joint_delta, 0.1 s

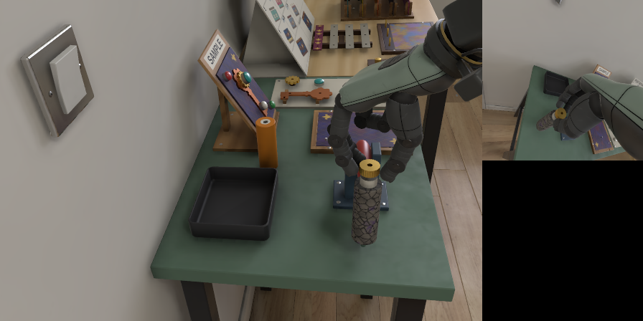R joints -14 7 106 -25 -86 41, 601 57 168, 0 0 -100, 86 -51 0, 25, tips 19 34 148, 31 78 150, 8 78 150, -14 49 79. Torso joints 782. Base. Camera 688 538 530, 13 -80 -58, -99 -9 -10

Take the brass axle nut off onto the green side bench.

R462542445411407686501t500501500i500500500m500499500r500500500 B500500500
